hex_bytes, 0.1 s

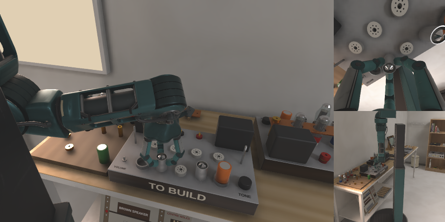R -5 396 397, 1 100 2, 13 2 -99, 24, tips 0 -21 151, 18 10 152, -17 10 151. Base. Camera 497, 1 52 85, 100 -2 0

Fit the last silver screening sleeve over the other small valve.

8017FF824800800800F108008008007FA7FA7ED8097FC7F0800800800
